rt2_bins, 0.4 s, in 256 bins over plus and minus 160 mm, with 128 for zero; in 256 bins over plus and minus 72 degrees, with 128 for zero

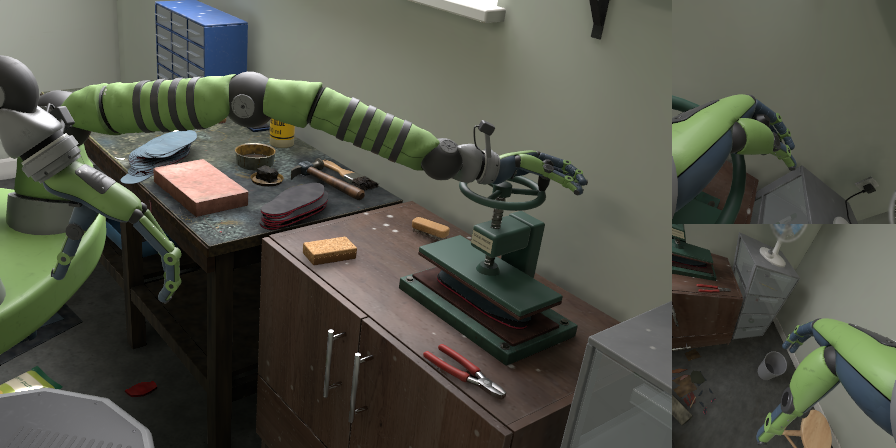R 449 -370 359, 0 0 -100, 100 0 0, 118, tips 15 -28 141, 23 110 144, 6 110 144. L 1067 239 319, 91 -38 -18, -38 -92 0, 10, tips 15 -29 146, 24 -55 144, 6 -53 144. Camera 823 -1128 849, -13 89 -44, 98 17 7

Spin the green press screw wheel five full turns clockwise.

0 127 127 128 128 128 128 0 128 128 128 128 128 128 128 128 128 73 89 127 128 128 128 234 128 128 128 127 129 128 128 128 128
